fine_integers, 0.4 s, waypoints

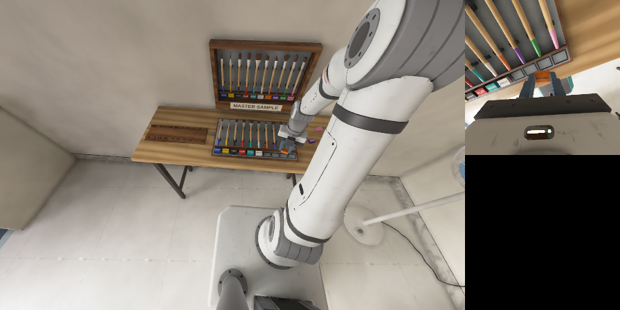R 439 -59 67, 0 0 -100, -33 -94 1, 31. Base. Camera -6 155 655, 55 4 -83, 8 -100 0
43882,-5938,6684,30930,-5221,-58,3072,0,0,0

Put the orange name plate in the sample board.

44577,1136,5162,31460,-389,-100,73,9,0,0
